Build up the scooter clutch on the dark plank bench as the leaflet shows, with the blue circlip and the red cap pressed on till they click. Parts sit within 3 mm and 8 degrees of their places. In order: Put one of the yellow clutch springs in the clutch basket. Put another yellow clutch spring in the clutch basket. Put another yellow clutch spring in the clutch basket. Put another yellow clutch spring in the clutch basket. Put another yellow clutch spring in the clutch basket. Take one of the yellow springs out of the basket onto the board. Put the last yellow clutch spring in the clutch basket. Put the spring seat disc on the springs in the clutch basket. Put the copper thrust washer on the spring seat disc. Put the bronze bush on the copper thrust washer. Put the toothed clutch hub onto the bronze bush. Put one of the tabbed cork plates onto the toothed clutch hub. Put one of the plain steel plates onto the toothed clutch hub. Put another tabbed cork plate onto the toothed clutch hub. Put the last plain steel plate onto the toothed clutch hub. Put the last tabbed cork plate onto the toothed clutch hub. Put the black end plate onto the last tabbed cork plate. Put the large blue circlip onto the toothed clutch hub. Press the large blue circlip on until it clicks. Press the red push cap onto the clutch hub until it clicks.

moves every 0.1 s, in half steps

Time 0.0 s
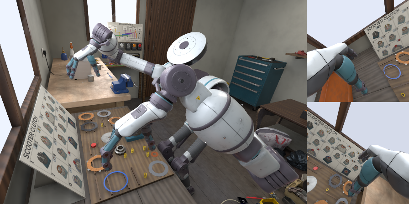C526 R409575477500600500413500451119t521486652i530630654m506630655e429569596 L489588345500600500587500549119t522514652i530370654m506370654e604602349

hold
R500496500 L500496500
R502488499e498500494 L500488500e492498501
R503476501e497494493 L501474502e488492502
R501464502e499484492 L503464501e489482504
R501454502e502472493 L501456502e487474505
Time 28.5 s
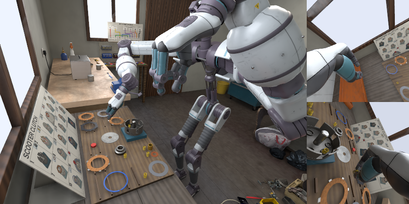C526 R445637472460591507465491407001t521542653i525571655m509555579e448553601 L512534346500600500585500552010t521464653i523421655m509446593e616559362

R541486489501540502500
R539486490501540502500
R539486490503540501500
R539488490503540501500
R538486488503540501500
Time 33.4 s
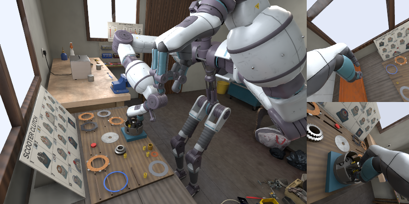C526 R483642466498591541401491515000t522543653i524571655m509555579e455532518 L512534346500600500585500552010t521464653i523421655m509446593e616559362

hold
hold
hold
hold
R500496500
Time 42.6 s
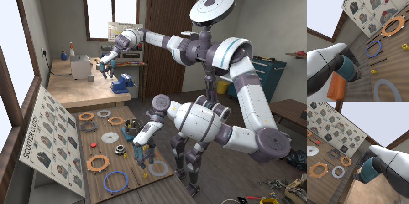C526 R428590531500600500415500448006t522539653i523577655m509554593e481530657 L503633380522591466572508569010t521464653i523421655m509446593e617600377

hold
R500500500500500500500
hold
hold
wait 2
Rt500499500i500503500m500500501
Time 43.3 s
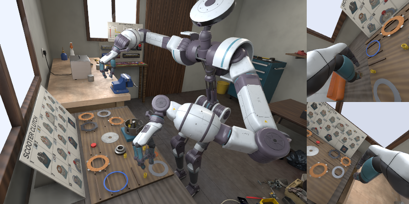C526 R427590531500600500415500447006t522539653i523577655m509554593e481530657 L503634380523591466572508569010t521464653i523421655m509446593e617600377

Rt499488502i500516502m499499512
Rt499469503i502533502m498516540
Rt500456500i504538500m496551556
Rt501463497i506535496m498566545
Rt501476495i505521496m499552519
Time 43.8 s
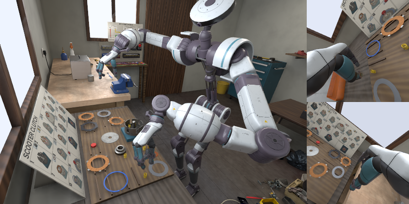C526 R427590531500600500415500447091t521497655i527619656m505598652e481530657 L503634380522591466572508569010t521464653i523421655m509446593e617600377

Rm501527502
Rm500515499
Rm500509500
hold
hold
hold
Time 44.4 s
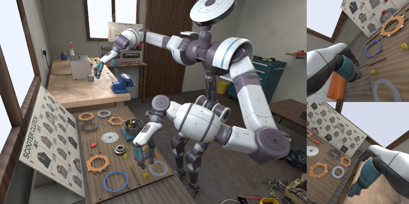C526 R427590531500600500415500447119t522486651i530629654m506630654e481530657 L503634380522591466572508569010t521464653i523421655m509446593e617600377

hold
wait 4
Le499476485
Le497456475
Le496448474
Le495452476
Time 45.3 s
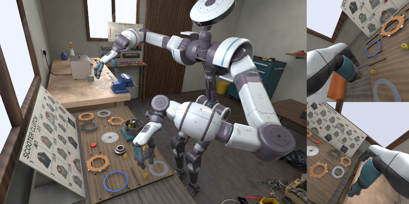C526 R427590531500600500415500447119t522486651i530629654m506630654e481530657 L503634380523591465572508569010t521464653i523421655m509446593e617593373

Le495452476
Le494452479
Le495452481
L502500499e494454483
L502502499e496470489
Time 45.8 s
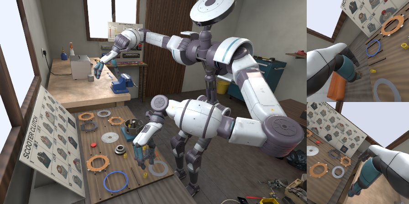C526 R427590531500600500415500447119t522486651i530629654m506630654e481530657 L503634380523591465572508569010t521464653i523421655m509446593e615581368

hold
hold
hold
hold
Rt500508502i500495501m500498500 L498520505
Rt500511502i500492501m500495500 L493544511
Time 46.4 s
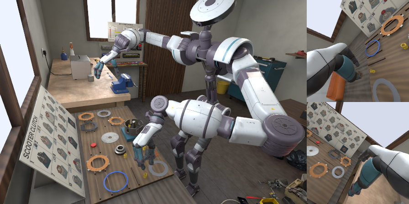C526 R428590531500600500415500447117t522490653i530626654m506629654e481530657 L503636381522591466572508569010t521464653i523421655m509446593e615580368

Rt500513501i500490501m500492500 L495566515
Rt500512500i500490500m500490500 L494570513e492528512
Rt500504500i500490500m500489500 L496562508e495522508
Rt500504500i500496500m500489500 L499542503e498514505
Ri500497500m500495500 L500522500
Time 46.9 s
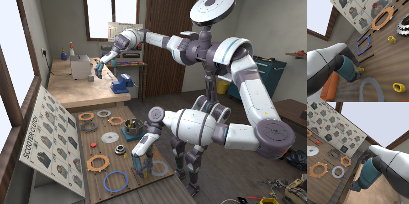C526 R427590531500600500415500447089t522503653i530613655m506613654e481530657 L502651383523591466572508569010t521464653i523421655m509446593e613587370

Ri500499500m500501500
Rt500506500i500496500m500501500 L500500500
Rt500501500i500499500m500499500
Rt500499500m500497500
Ri500501500 L500502500
Ri500501500 L500506500
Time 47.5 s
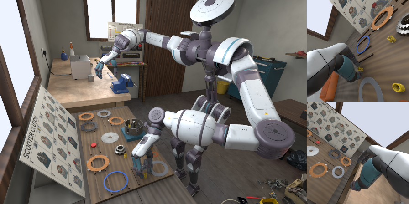C526 R427590531500600500415500447085t522505653i530610655m506612654e481530657 L502651383522591466572508569010t521464653i523421655m509446593e613587370

L500510500
L500512500
L500512500
L500512500
L500500500
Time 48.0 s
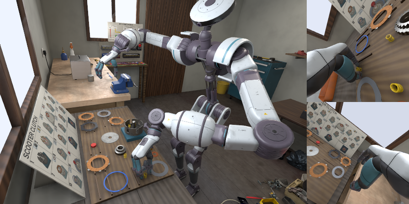C526 R428590531500600500415500447086t522505653i530611655m506612654e481530657 L502653383522591466572508569010t520464653i523421655m509446593e613588371

Lt502500501
hold
hold
Lt501500500
hold
L501500497
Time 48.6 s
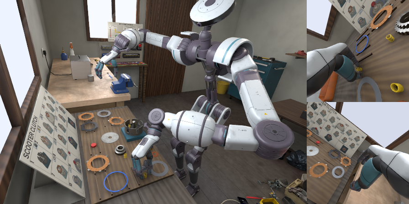C526 R428590531500600500415500447086t522505653i530611655m506612654e481530657 L502652383523591466572508569010t521463653i523421655m509446593e613588371

L501496497
L501494497t500496500i500504500
L501496497t500495500i500505500
Lt500495500i501506500
Lt500498499i500502499
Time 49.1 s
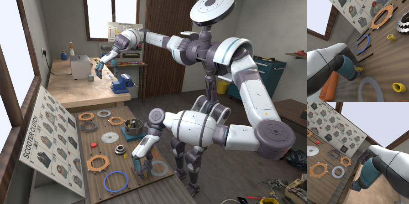C526 R427590531500600500415500447086t522505653i530611655m506612654e481530657 L502652382522591466572508569003t522459653i524426655m509446593e613588371

Lt500495499i501506499m500500498
Lt500501500i499500500m499500500
Lt500497499i500503499m500500499
Lt500494498i501506498m500500496
hold
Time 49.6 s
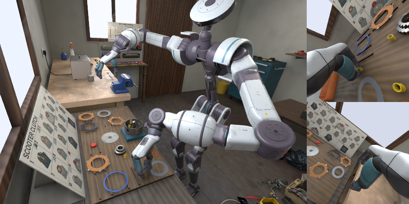C526 R427590531500600500415500447086t522505653i530611655m506612654e481530657 L502652382522591466572508569000t521457652i524428654m508446590e613588371

Lm500500496
Lt501495499m500500496
Lm500500496
Lm500500496
L500492500
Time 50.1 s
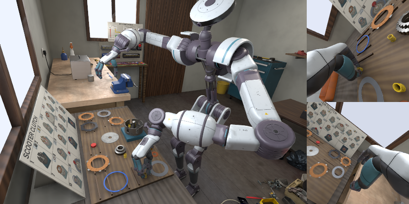C526 R427590531500600500415500447086t522505653i530611655m506612654e481530657 L502652382522591466572508569000t522457653i524428654m509445584e613588371

L500480500m500500496
L500462504
L498450511500498500500
L495450527500490500500m500499498
L489464545500476500500e442512511
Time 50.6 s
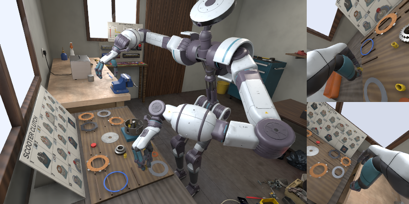C526 R428590531500600500415500447086t522505653i530611655m506612654e481530657 L502642386523591467569508572001t522457653i524428654m509445579e612586370

L486476554500470500500
L487484550497474499500
L490490547499478498500e438518517
L491490544499478498500e430472501
L489490540500482500500e422422485
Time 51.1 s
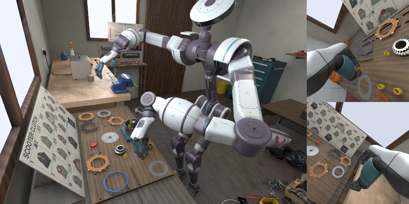C526 R428590531500600500415500447086t522505653i530611655m506612654e481530657 L499638398530591472552509585001t522457653i524428654m509444579e595589373

L490490531500484500500e423392478
L495496526501484497500e432400485
L496492525501484497500e438416495
L495490526502486499500e439428504
L495492532502484499500e434426508
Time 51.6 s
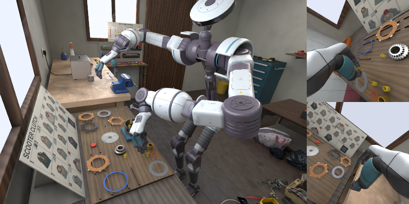C526 R427590531500600500415500447086t522505653i530611655m506612654e481530657 L498636406533591476541509591001t522457653i524428654m509444579e579566371

L489486549502474499500e408408522
L485480568500466500500e386396538
L482478577500462500500e384404550
L484478577499460498500e397424556
L484476577501460497500e408440558
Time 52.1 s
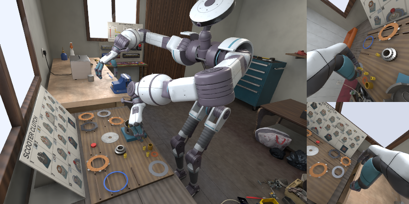C526 R427590531500600500415500447086t522505653i530611655m506612654e481530657 L495632423538591486512510599001t522457653i524428654m509444579e554544380

L484478577502462499500e419448558
L485482578502462499500e424454560
L484478577502462499500e431448562
L485480578502462499500e435446565
L485480578502462499500e440446567
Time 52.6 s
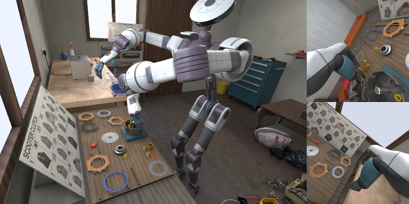C526 R427590531500600500415500447086t522505653i530611655m506612654e481530657 L491627443540592500480509598001t522457653i524428654m509444579e535531395

L485480578502460499500e443444570
L484480577502460499500e452450565
L486490571502462499500e461466555
L488504560502466499500e466476551
L492536541502478499500e472504538
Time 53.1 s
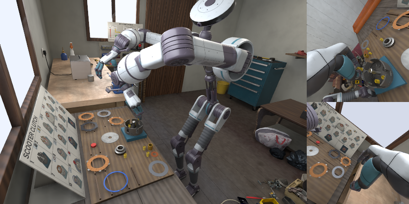C526 R427590531500600500415500447086t522505653i530611655m506612654e481530657 L488625461538592512450509586001t522457653i524428654m509444579e523520410

L495558526
L498558511
L499536503
L499516498
L500506500
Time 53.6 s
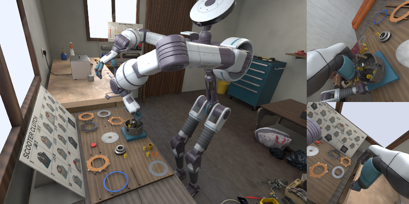C526 R427590531500600500415500447086t522505653i530611655m506612654e481530657 L488635463539591514449509586001t522457653i524428654m509444579e520526414

hold
hold
hold
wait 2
L506512504
L509524507t502491498i501508498
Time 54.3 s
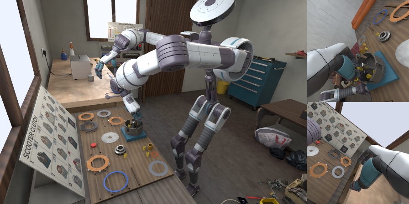C526 R427590531500600500415500447086t522505653i530611655m506612654e481530657 L488636464538591514449509586001t522457653i524428654m509444579e520527414

L508528505t502490497i501510497
L501522502t502490497
L500512500
Li502511496
hold
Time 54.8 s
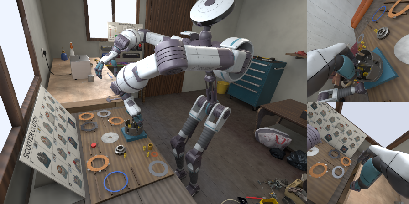C526 R427590531500600500415500447086t522505653i530611655m506612654e481530657 L489640464538591514449509586000t522456653i524428655m509444579e519530414

hold
hold
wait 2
L500502500
L503504501
L503506501
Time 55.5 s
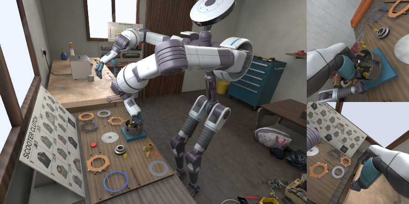C526 R427590531500600500415500447086t522505653i530611655m506612654e481530657 L489641465538591514449509586000t522457653i524429654m509444579e519530414

L502506499
L500506500
L500506500
L500506500
L500504500
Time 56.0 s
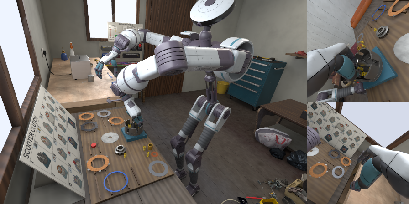C526 R427590531500600500415500447086t522505653i530611655m506612654e481530657 L489642465538591514449509586000t522457653i524429654m509444579e519531414

L500504500
hold
hold
hold
hold
Lt501492498i501507498
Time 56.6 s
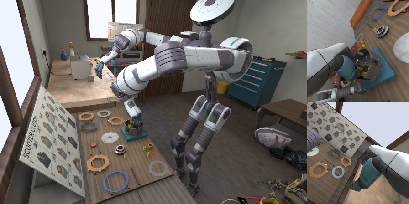C526 R427590531500600500415500447086t522505653i530611655m506612654e481530657 L489643465538591514449509586000t522457653i524429654m509444579e519532414

L502500499t500497499i500502499
Lt500501500i500499500
hold
Lt500501500
Lt500501500i500499500
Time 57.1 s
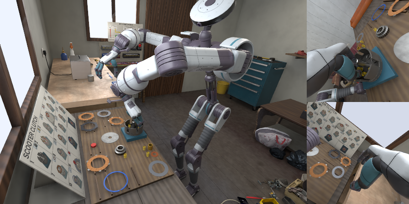C526 R427590531500600500415500447086t522505653i530611655m506612654e481530657 L490643464538591514449509586003t522459653i524427654m509444579e519532414

hold
hold
hold
hold
L500478500
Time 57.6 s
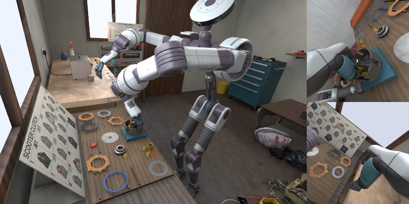C526 R427590531500600500415500447086t522505653i530611655m506612654e481530657 L490643464538591514449509586004t522459653i524426654m509444579e519532414

L500456500t501501500i500499500e507462495
L499428496t500503500i499497500m500500501
L498420494500502500500i499496500m500499504
L493432481500512500500t499503500i499496500m500500506
L490462467499524498500m500501510
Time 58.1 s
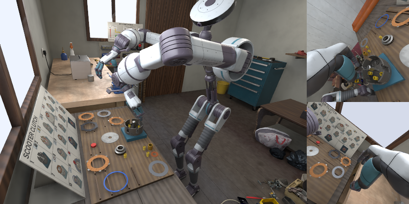C526 R428590531500600500415500447086t522505653i530611655m506612654e481530657 L489627463538592512452508587009t522462653i523422654m509444583e522520412

L487488454499532498500i499498500
L485502448499536498500i500499500m500499504
L484508446500538500500m500500503
L484510446500538500500
L485510444500538500500e513482489
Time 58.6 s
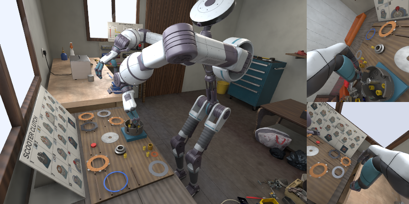C526 R427590531500600500415500447086t522505653i530611655m506612654e481530657 L485627448541591499484508598010t522463653i523420654m509445592e525517409

L485512444498538501500m500500501
L483510444498538501500m500500501
L486510445500536500500
L485510444501536502500e528502466
L487512443499538503500e534516455
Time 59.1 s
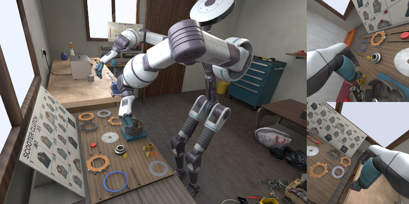C526 R427590531500600500415500447086t522505653i530611655m506612654e481530657 L481630433539591486516508598010t522463653i523420654m509445593e530514404

L488512445499538503500
L486510445501538502500
L486510445501538502500e536496465
L486512445500536500500e546516451
L487512449500534500500e548520450
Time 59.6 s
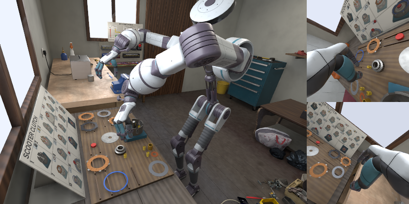C526 R427590531500600500415500447086t522505653i530611655m506612654e481530657 L477632419533591474547508588010t522463653i523420654m509445593e539515394

L489510455501530502500e545522455
L492506467501522502500e538518464
L498508477501514502500e528524472
L498504490499508503500e517514483
hold
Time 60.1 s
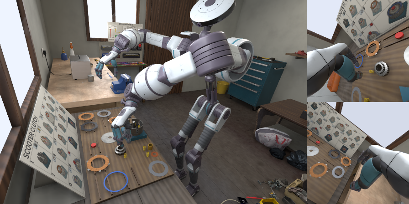C526 R428590531500600500415500447086t522505653i530611655m506612654e481530657 L475634412528591470559509580010t522463653i523420654m509445593e547520386

hold
hold
hold
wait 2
L498522501e502532493
L498546501e502562489
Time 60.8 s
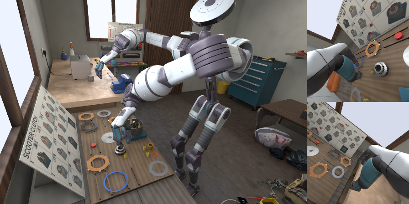C526 R428590531500600500415500447086t522505653i530611655m506612654e481530657 L475636412527591469559509580010t522463653i523420654m509445593e547522385

L500572500
L499576498
L499564498
L501544502
L501520502
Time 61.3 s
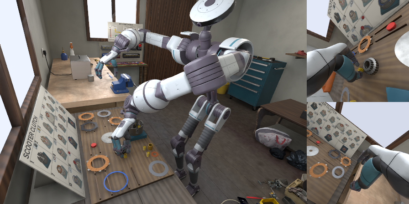C526 R427590531500600500415500447086t522505653i530611655m506612654e481530657 L475650412528591470559509580010t522463653i523420654m509445593e545536385

L501508502
hold
L500500500502500499500
hold
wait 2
L500502500e495494504
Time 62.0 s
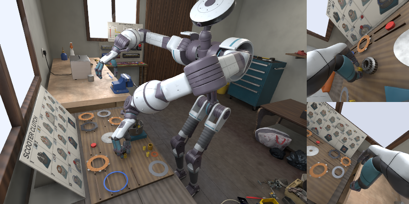C526 R427590531500600500415500447086t522505653i530611655m506612654e481530657 L475651412528591470559508580010t522463653i523420654m509445593e546537385

L500506500e495498504
L500508500e500506500
L500512500e502516499
L499512498e502516499
L500500500
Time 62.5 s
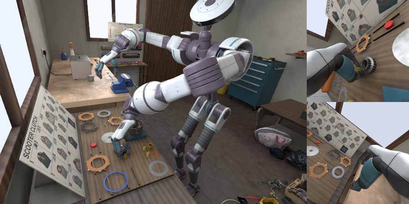C526 R427590531500600500415500447086t522505653i530611655m506612654e481530657 L475653412528591470559508580010t521463653i523420654m509445593e545538386

hold
Lt501501501
hold
hold
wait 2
L501498497t500501500
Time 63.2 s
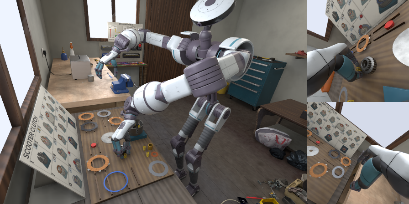C526 R427590531500600500415500447086t522505653i530611655m506612654e481530657 L475653412528591470559508580010t521463653i523420654m509445593e546538385

L503496497t500498500
L501496497t500495500i500503501
hold
Lt500495500i500505500
Lt500498499
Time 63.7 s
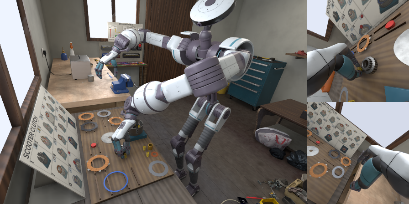C526 R427590531500600500415500447086t522505653i530611655m506612654e481530657 L475652412528591470559508580003t522458653i524424655m509445593e546538385

Lt500495498i501506498m500500498
Lt500499500i500502500m500500501
Lt500496499i501504499m500500499
Lt500494498i501506498m500500496
hold
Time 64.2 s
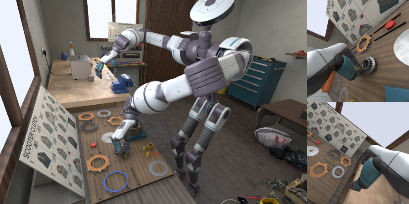C526 R427590531500600500415500447086t522505653i530611655m506612654e481530657 L475652412528591470559508580000t521456652i524427654m509445589e546538385

Lt501494499m500500496
L500498500m500500496
L500486500m500500496
L501470502m500500496e505476496
L504452509e504464499
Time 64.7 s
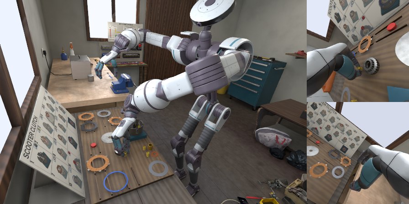C526 R427590531500600500415500447086t522505653i530611655m506612654e481530657 L475648412528591470559508580000t522456653i524427654m509445583e547536385

L507440523m500500496e501462502
L513440551500496500500e491470510
L520450576499494498500e475482520
L524456593499492498500m500499498e466488528
L526458599499492498500e460490534
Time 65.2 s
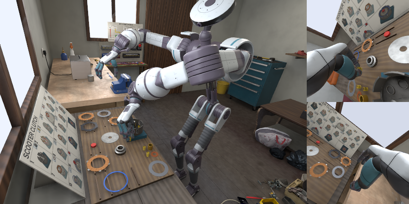C526 R428590531500600500415500447086t522505653i530611655m506612654e481530657 L480635428528592471556509583000t522456653i524427654m509444579e543529388

L525456600499492498500e454490543
L527458601499492498500e448474554
L527460601499492498500e436438575
L524468598499492498500e435430584
L519508574499494498500e447478565
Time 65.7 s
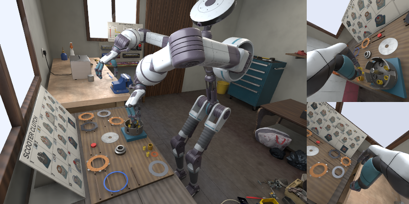C526 R428590531500600500415500447086t522505653i530611655m506612654e481530657 L487625453530591472551509586000t522456653i524427654m509444579e530519402

L511544545499496498500e462526540
L506560517e475546520
L499542503e488530509
L499522498e495514504
hold
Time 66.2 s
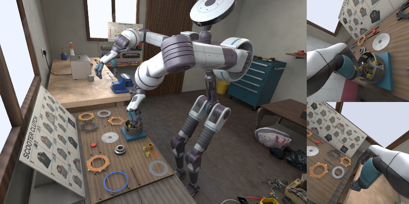C526 R427590530500600500415500447086t522505653i530611655m506612654e481530657 L488635456531591473549509586000t522456653i524427654m509444579e524525408

hold
hold
hold
hold
hold
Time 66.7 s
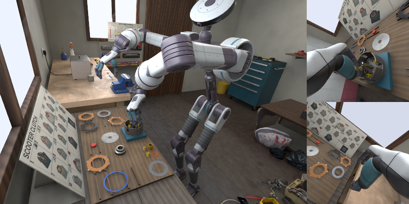C526 R427590531500600500415500447086t522505653i530611655m506612654e481530657 L488635457531591473550509586000t522456653i524427654m509444579e524525408

hold
L501500502
hold
L500502500t502493498i501507499
L502512499t501490497i501509498
L504522499i501510497
L504526499t501488497i502511497
